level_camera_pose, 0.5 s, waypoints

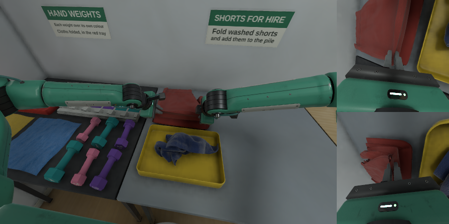R 157 466 470, -3 83 55, -12 54 -83, 7. L -42 465 501, 44 78 45, -11 54 -83, 8. Base. Head 9 43. Camera 1343, 0 69 73, 100 0 0
R539617368497583555488554417007 L490616375544578545489554417008 B500500500 E500500

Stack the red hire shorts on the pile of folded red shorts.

R539621364498581559489558419006 L489621372544576549489558419005
